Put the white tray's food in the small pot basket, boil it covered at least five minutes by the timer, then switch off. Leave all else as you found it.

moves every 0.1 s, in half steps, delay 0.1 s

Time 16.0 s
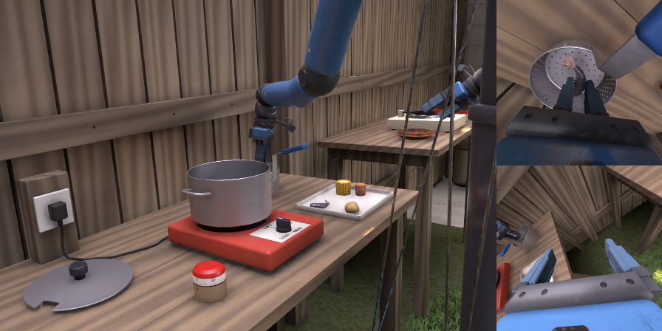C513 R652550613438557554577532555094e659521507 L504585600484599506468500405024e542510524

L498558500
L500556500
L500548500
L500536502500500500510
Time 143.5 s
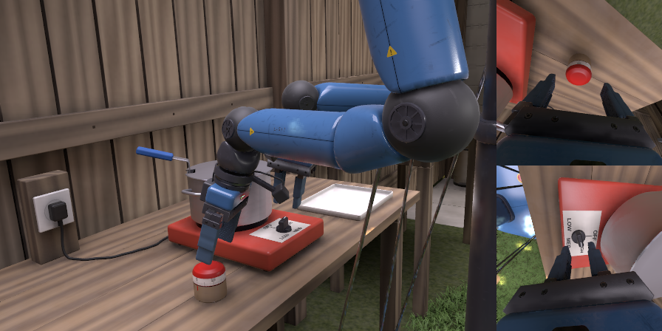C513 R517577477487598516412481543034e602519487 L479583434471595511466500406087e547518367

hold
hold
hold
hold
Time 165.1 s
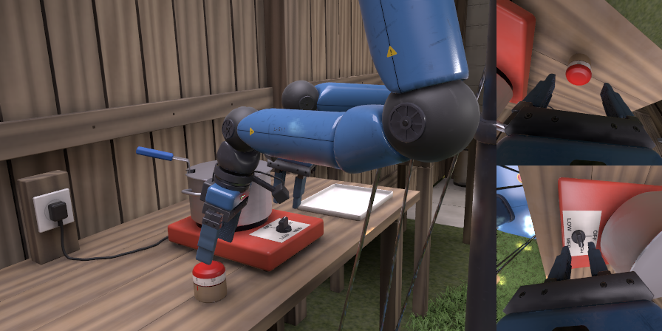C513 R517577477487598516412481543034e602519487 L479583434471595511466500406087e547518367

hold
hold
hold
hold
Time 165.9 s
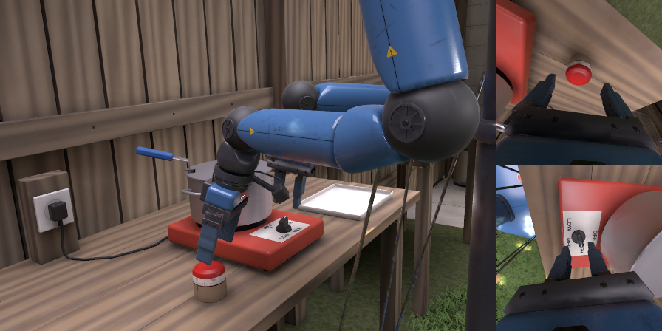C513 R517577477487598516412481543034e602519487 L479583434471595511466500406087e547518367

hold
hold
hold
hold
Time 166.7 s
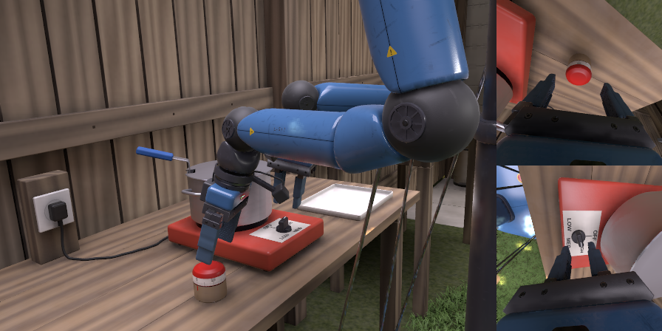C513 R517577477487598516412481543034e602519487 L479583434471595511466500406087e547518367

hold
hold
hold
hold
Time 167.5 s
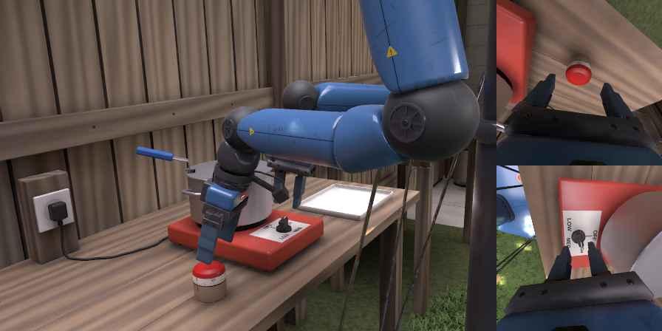C513 R517577477487598516412481543034e602519487 L479583434471595511466500406087e547518367

hold
hold
hold
hold
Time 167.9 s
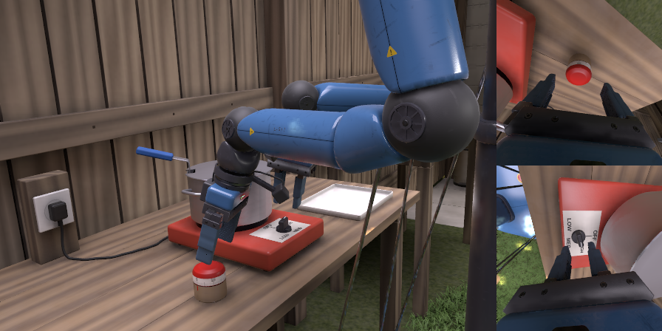C513 R517577477487598516412481543034e602519487 L479583434471595511466500406087e547518367

hold
hold
hold
hold
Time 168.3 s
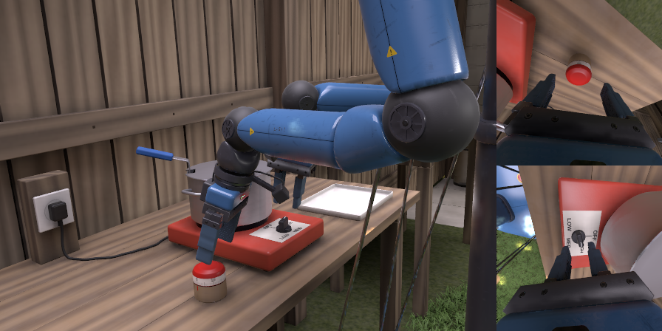C513 R517577477487598516412481543034e602519487 L479583434471595511466500406087e547518367

hold
hold
hold
hold
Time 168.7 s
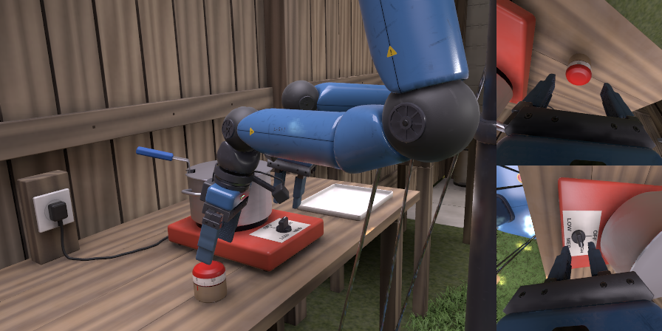C513 R517577477487598516412481543034e602519487 L479583434471595511466500406087e547518367

hold
hold
hold
hold
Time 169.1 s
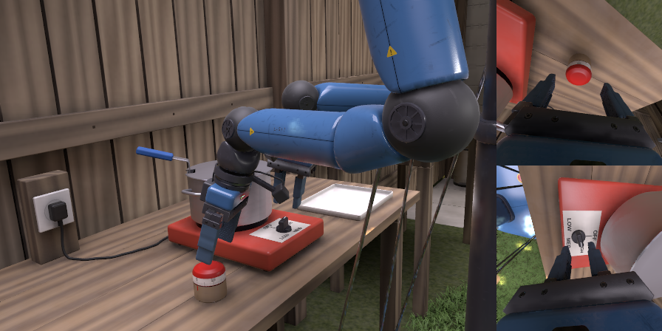C513 R517577477487598516412481543034e602519487 L479583434471595511466500406087e547518367

hold
hold
hold
hold
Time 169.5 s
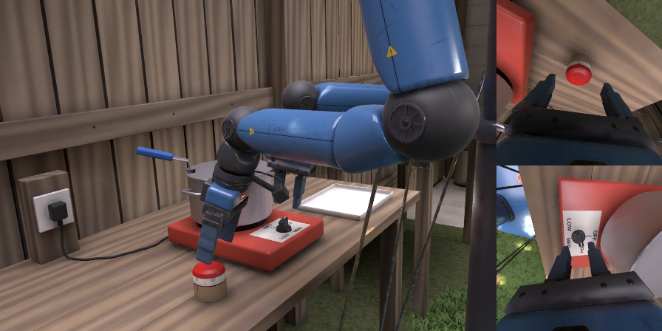C513 R517577477487598516412481543034e602519487 L479583434471595511466500406087e547518367

hold
hold
hold
hold
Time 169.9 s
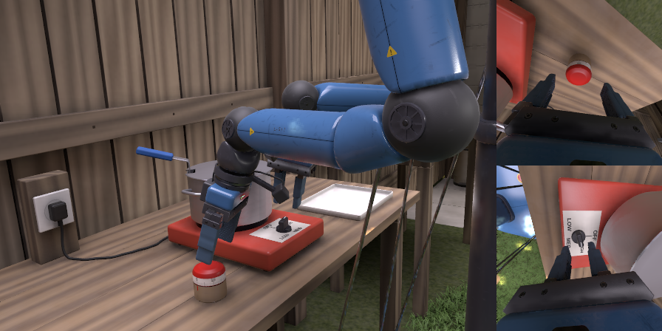C513 R517577477487598516412481543034e602519487 L479583434471595511466500406087e547518367

hold
hold
hold
hold
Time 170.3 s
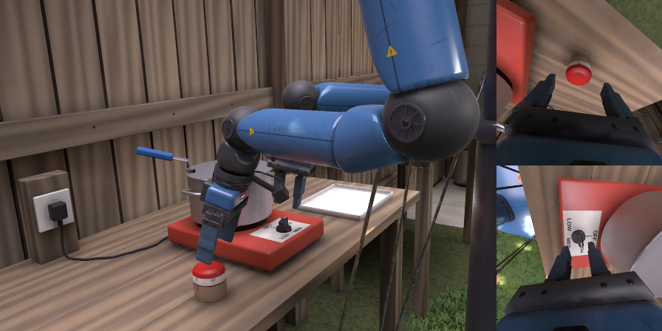C513 R517577477487598516412481543034e602519487 L479583434471595511466500406087e547518367

hold
hold
hold
hold
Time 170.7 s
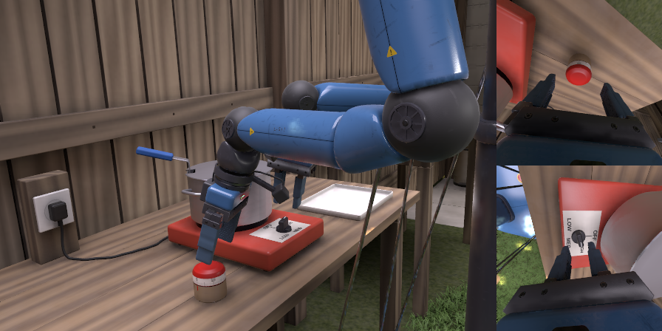C513 R517577477487598516412481543034e602519487 L479583434471595511466500406087e547518367

hold
hold
hold
hold
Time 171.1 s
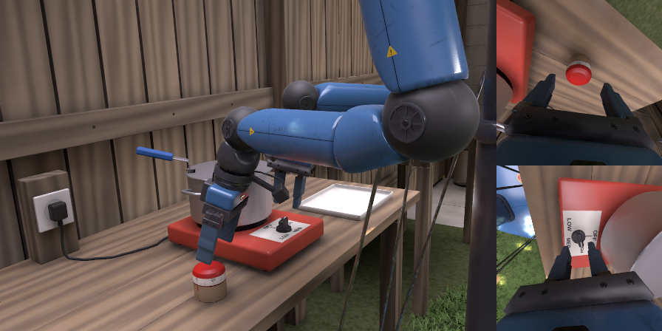C513 R517577477487598516412481543034e602519487 L479583434471595511466500406087e547518367

hold
hold
hold
hold
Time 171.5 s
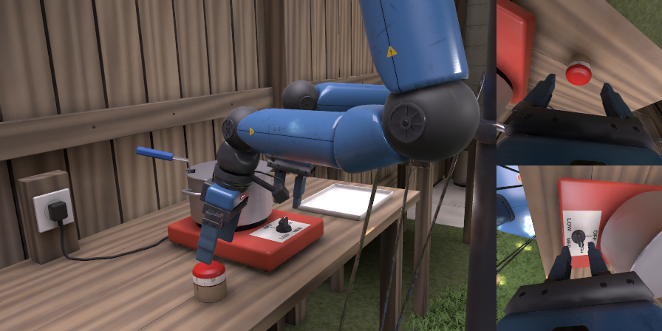C513 R517577477487598516412481543034e602519487 L479583434471595511466500406087e547518367

hold
hold
hold
hold
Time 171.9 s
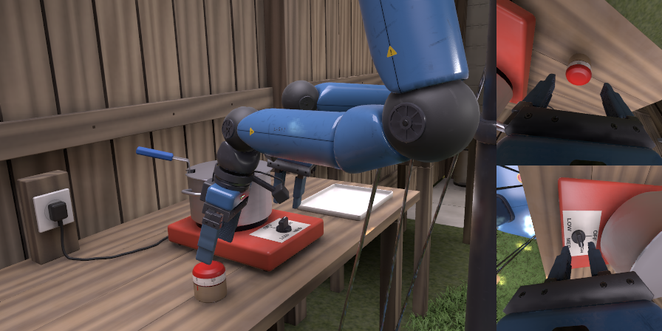C513 R517577477487598516412481543034e602519487 L479583434471595511466500406087e547518367

hold
hold
hold
hold
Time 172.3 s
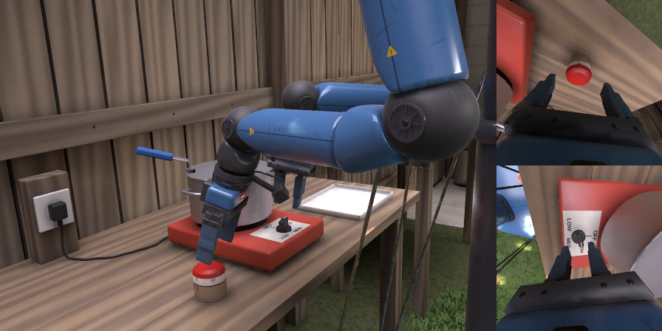C513 R517577477487598516412481543034e602519487 L479583434471595511466500406087e547518367

hold
hold
hold
hold
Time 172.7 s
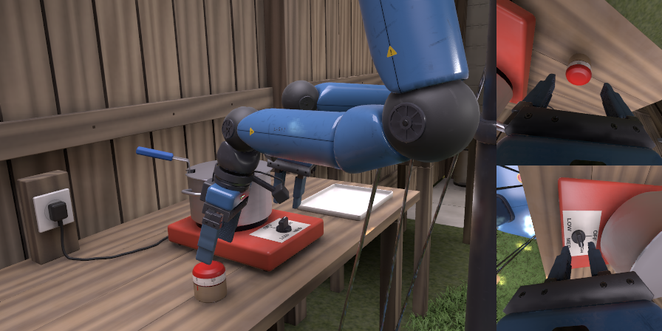C513 R517577477487598516412481543034e602519487 L479583434471595511466500406087e547518367

hold
hold
hold
hold
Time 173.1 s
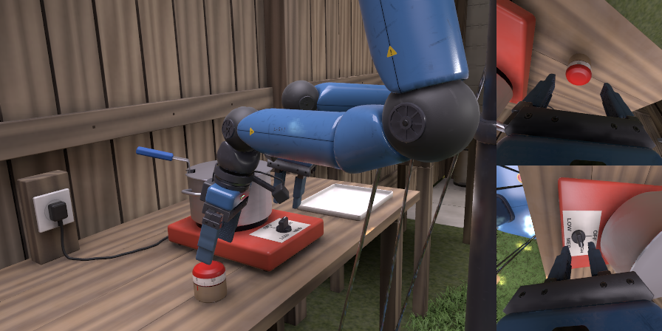C513 R517577477487598516412481543034e602519487 L479583434471595511466500406087e547518367

hold
hold
hold
hold
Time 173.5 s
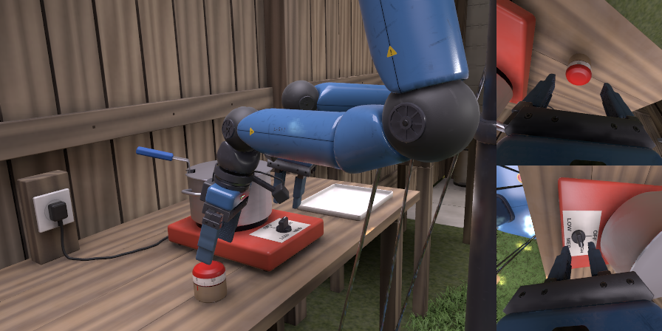C513 R517577477487598516412481543034e602519487 L479583434471595511466500406087e547518367

hold
hold
hold
hold
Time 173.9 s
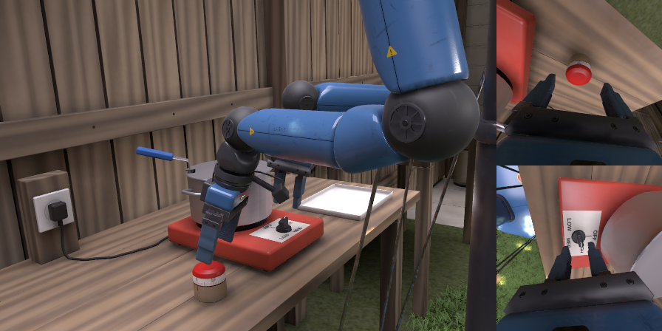C513 R517577477487598516412481543034e602519487 L479583434471595511466500406087e547518367

hold
hold
hold
hold
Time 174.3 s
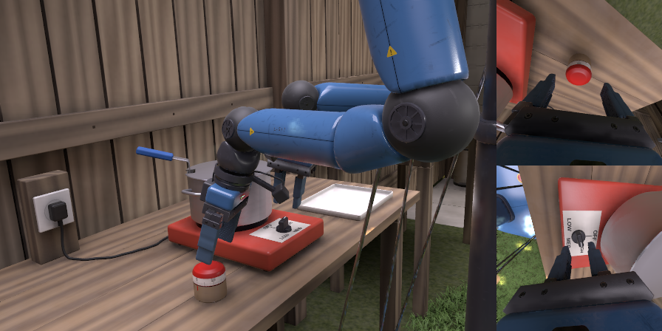C513 R517577477487598516412481543034e602519487 L479583434471595511466500406087e547518367

hold
hold
hold
hold
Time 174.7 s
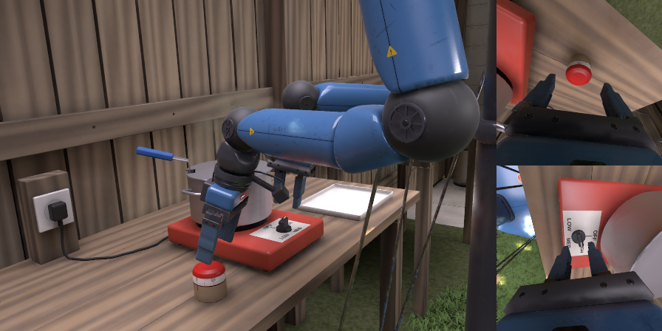C513 R517577477487598516412481543034e602519487 L479583434471595511466500406087e547518367

hold
hold
hold
hold
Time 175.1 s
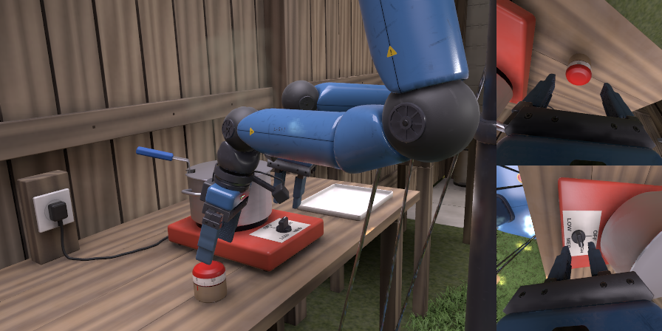C513 R517577477487598516412481543034e602519487 L479583434471595511466500406087e547518367

hold
hold
hold
hold
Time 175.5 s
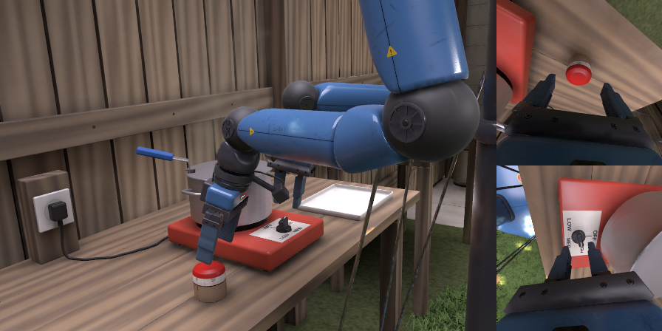C513 R517577477487598516412481543034e602519487 L479583434471595511466500406087e547518367

hold
hold
hold
hold
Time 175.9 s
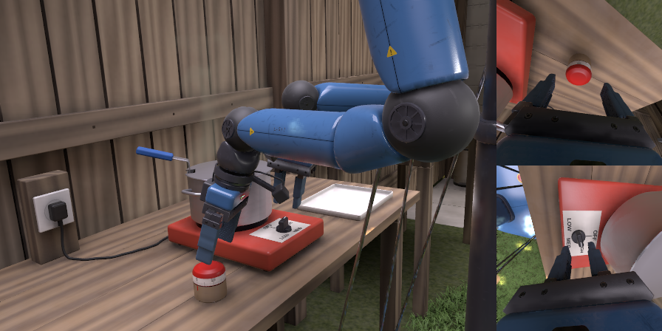C513 R517577477487598516412481543034e602519487 L479583434471595511466500406087e547518367

hold
hold
hold
hold
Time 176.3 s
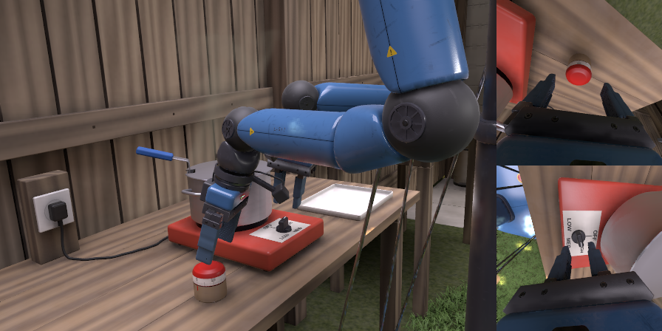C513 R517577477487598516412481543034e602519487 L479583434471595511466500406087e547518367

hold
hold
hold
hold
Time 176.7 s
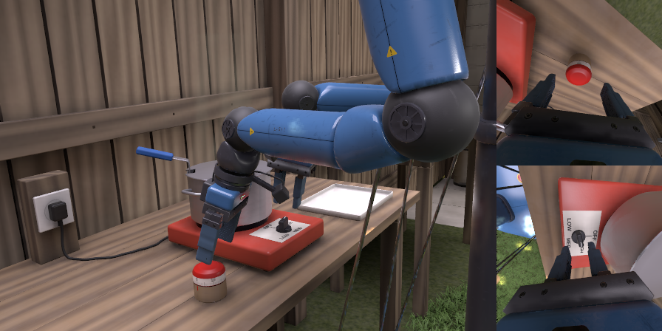C513 R517577477487598516412481543034e602519487 L479583434471595511466500406087e547518367

hold
hold
hold
hold
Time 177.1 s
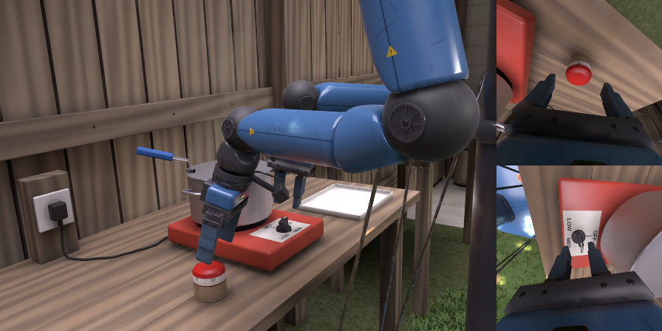C513 R517577477487598516412481543034e602519487 L479583434471595511466500406087e547518367

hold
hold
L493518505
L485538508500498498500
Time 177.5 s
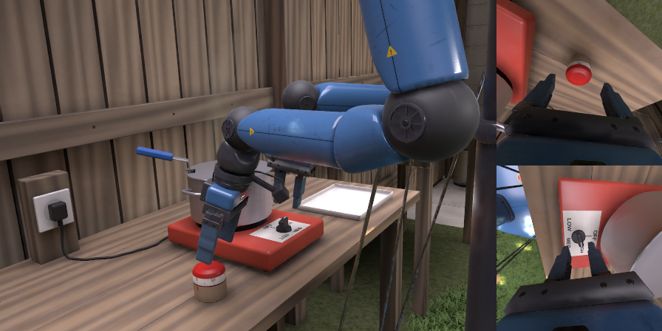C513 R517577477487598516412481543034e602519487 L479583434471595511466500406087e547518367

L482542510
L487540508500500500485
L489536505
L492530503
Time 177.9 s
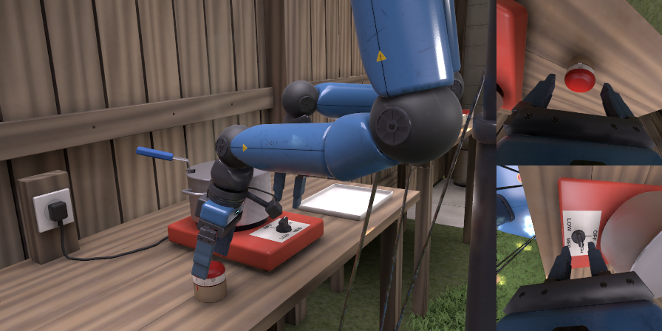C513 R516577478487598516412481543034e602519487 L475593436471595510467500406087e544519372

L496516501
hold
hold
L500500500500500500460
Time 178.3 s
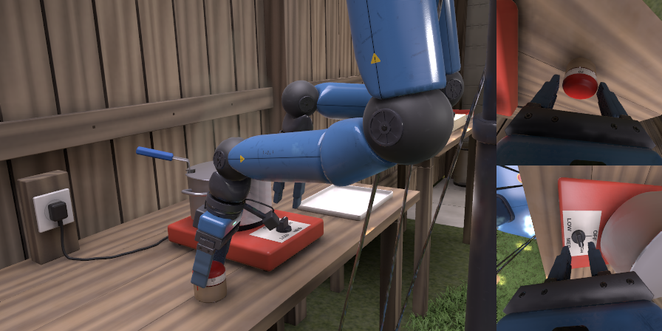C513 R517577477487598516412481543034e602519487 L475596436471595510467500406072e544519373

L500500500500500500460
L500500500500500500460
L500500500500500500490
L500500500500500500490
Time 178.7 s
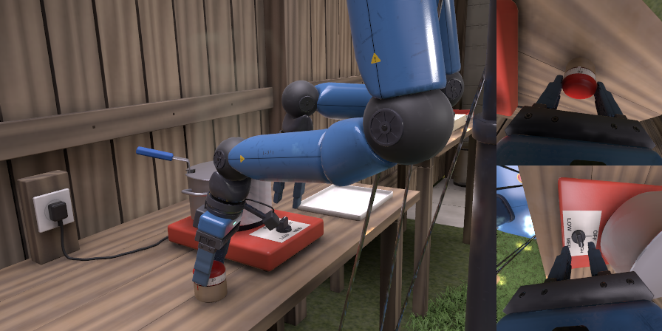C513 R517577477487598516412481543034e602519487 L475596436471595510467500406061e544519373

L500500500500500500490
hold
hold
hold
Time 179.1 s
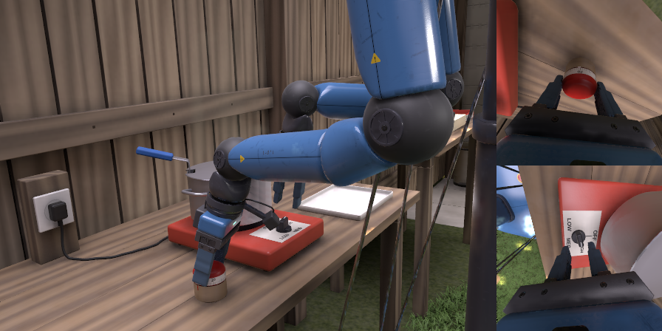C513 R517577477487598516412481543034e602519487 L475596436471595510467500406061e543519373

hold
hold
hold
L500506500
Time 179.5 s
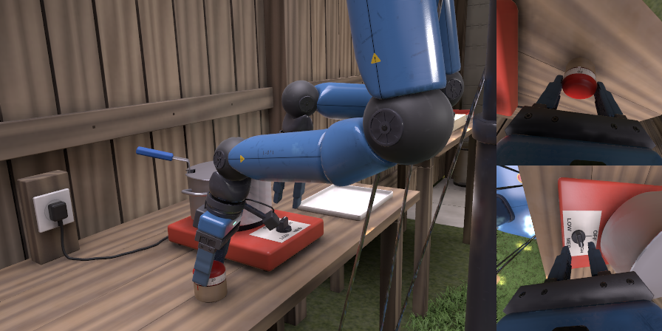C513 R517577477487598516412481543034e602519487 L475596437471595510467500406061e543519373

L500512500
L500518500
L500522500
L500524500500506498500
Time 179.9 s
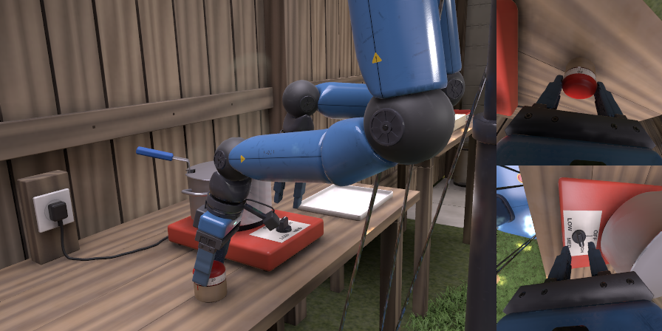C513 R517577477486598516412481543034e602519487 L475596437470595511467500406061e543519373

L500524500500512498500
L500524500500518498500
L500524500498522498500
L500524500498526498500
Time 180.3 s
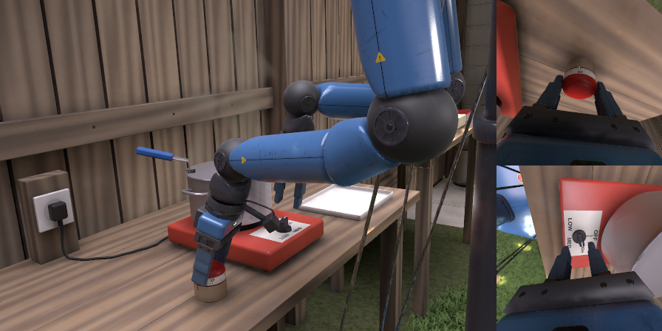C513 R517577477486598516412481543034e602519487 L475596437471595514457500410061e545519373

L500524500498526498500
L500524500498526498500
L500524500498526498500
L500524498498526498500
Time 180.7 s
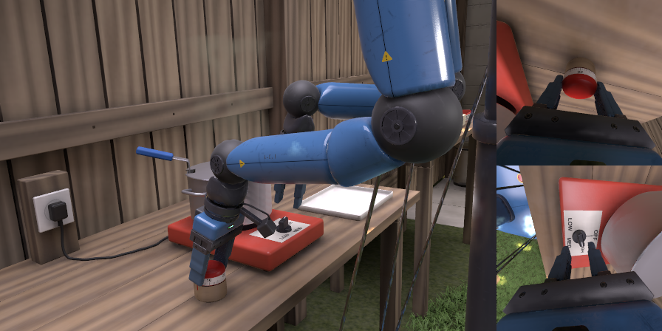C513 R517577477486598516412481543034e602519487 L475596437474595519441500419061e546519373

L500524498498526498500
L500524498498526498500
L500524498498526498500
L500524498498526498500
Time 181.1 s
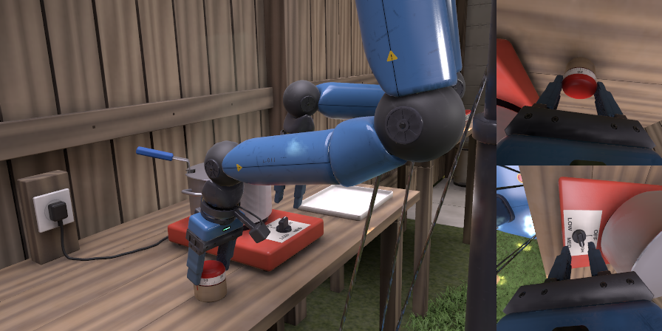C513 R517577477486598516412481543034e602519487 L475596437478595523428500431061e547519374

L500524498498526498500
L500524498498524498500
L500524498498524498500
L500524498498520498500
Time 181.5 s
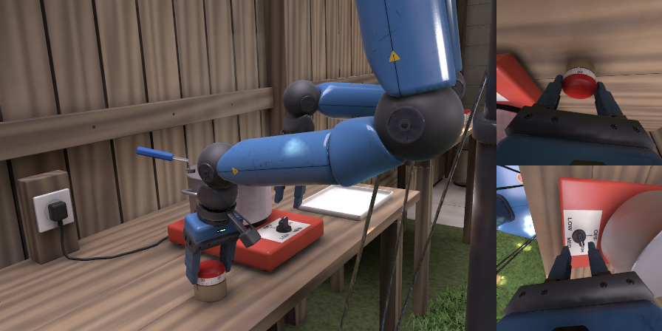C513 R517577477486598516412481543034e602519487 L475596437482595527416500445061e547519376

L500522498498516498500
L500516498
L500510498
L500504498
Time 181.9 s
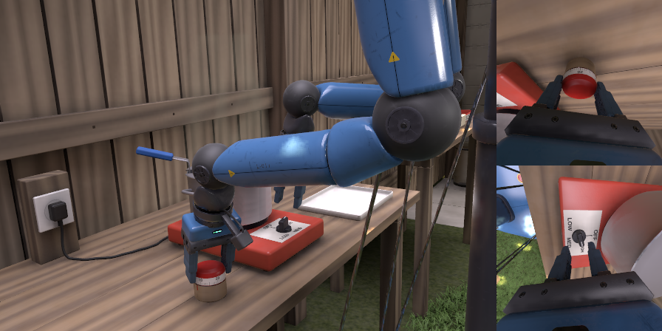C513 R517577477486598516412481543034e602519487 L475596437485595529411500455061e547519376

L500500498
hold
L500500498498500500500
hold
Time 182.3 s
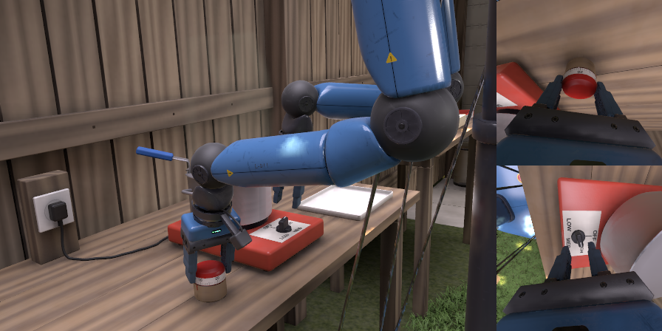C513 R516577478487598516412481543034e602519487 L475596437486595528411501455061e547519376

hold
hold
hold
hold
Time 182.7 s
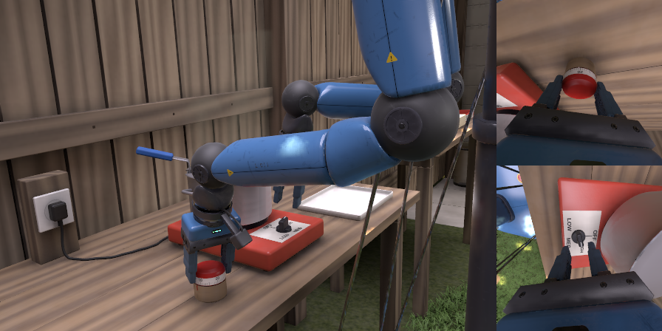C513 R517577477486598516412481543034e602519487 L475596437486595528411500455061e547519376

hold
hold
L500502500500500500522
hold
